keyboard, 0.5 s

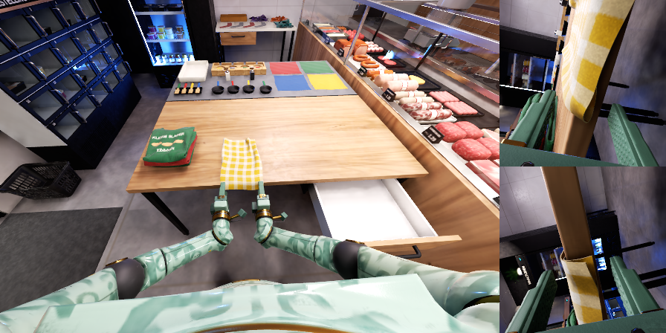R 49 651 389, -5 10 99, 2 100 -10, 56. L -115 642 377, -5 12 99, 1 99 -12, 55. Base. Head -4 52. Camera 1438, 0 78 62, 100 0 0

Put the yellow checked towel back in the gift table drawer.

R> w7 i1 L> a1 f1 w6 i1
